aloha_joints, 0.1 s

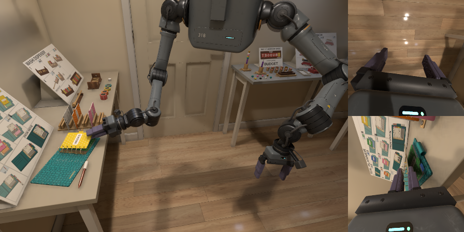R joints 13 10 -29 71 67 -23 -89, 593 -388 828, 67 -71 -22, -35 -3 -94, 16. L joints 17 55 -36 98 -68 -35 -51, 413 355 746, 15 -5 -99, 42 -90 11, 94. Torso joints 425. Base. Camera 1033 215 1361, -76 -35 -55, -42 91 1
[0.288, 0.962, -0.621, 1.708, -1.194, -0.606, -0.885, 1.00, 0.231, 0.178, -0.504, 1.245, 1.168, -0.405, -1.560, 0.17, 0.425, 0.000, 0.000, 0.000]

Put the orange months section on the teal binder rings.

[0.288, 0.962, -0.621, 1.708, -1.194, -0.606, -0.885, 1.00, 0.228, 0.178, -0.505, 1.249, 1.170, -0.406, -1.561, 0.17, 0.426, 0.000, 0.000, 0.000]
